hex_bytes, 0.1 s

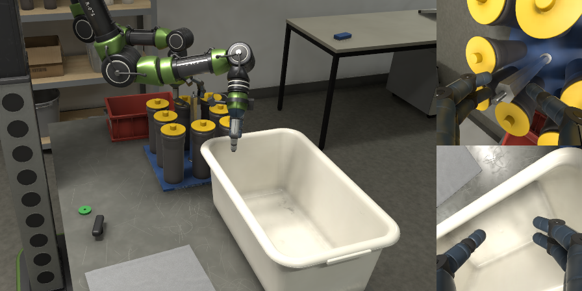R 74 705 1249, -1 100 0, 9 0 100, 61, tips 0 -39 145, 12 39 147, -12 38 146. L -63 761 1641, 44 87 24, -76 50 -41, 44, tips 0 31 146, 12 -31 146, -12 -30 147. Base. Camera 1038, 2 50 86, 100 -4 0

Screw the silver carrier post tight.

8008008008008008008378008008008008008008008008008107FD8017F76AF5B8A61800800800800800800800800800800800800
